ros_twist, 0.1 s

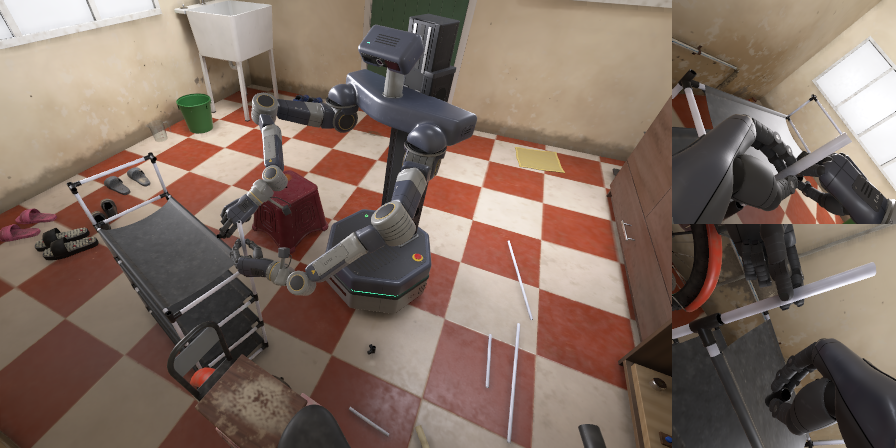R 658 -70 626, 50 -37 -79, 81 52 27, 8, tips 15 34 124, 23 55 125, 6 58 125, -10 43 56, -22 42 51. L 653 45 664, -21 -98 0, -98 21 1, 7, tips 14 -34 124, 24 -56 125, 6 -57 125, -10 -43 56, -22 -42 51. Base. Camera 857 785 1392, -45 -59 -67, -80 59 1

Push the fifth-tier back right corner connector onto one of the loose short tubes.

right_twist: {linear: {x: 0.000, y: 0.000, z: 0.000}, angular: {x: 0.00, y: 0.00, z: 0.00}}
right_gripper: {position: 0.000}
right_thumb: {thumb_x: -0.017, thumb_y: 0.001, thumb_z: 0.000}
right_index: {index_x: 0.000, index_y: 0.000, index_z: 0.000}
right_middle: {middle_x: -0.003, middle_y: -0.010, middle_z: -0.004}
right_ring: {ring_x: 0.000, ring_y: 0.000, ring_z: 0.000}
right_little: {little_x: 0.000, little_y: 0.000, little_z: 0.000}
left_twist: {linear: {x: 0.000, y: 0.000, z: 0.000}, angular: {x: 0.00, y: 0.00, z: 0.00}}
left_gripper: {position: 0.000}
left_thumb: {thumb_x: 0.000, thumb_y: 0.000, thumb_z: 0.000}
left_index: {index_x: 0.000, index_y: 0.000, index_z: 0.000}
left_middle: {middle_x: 0.000, middle_y: 0.000, middle_z: 0.000}
left_ring: {ring_x: 0.000, ring_y: 0.000, ring_z: 0.000}
left_little: {little_x: 0.000, little_y: 0.000, little_z: 0.000}
cmd_vel: {linear: {x: 0.000, y: 0.000}, angular: {z: 0.00}}
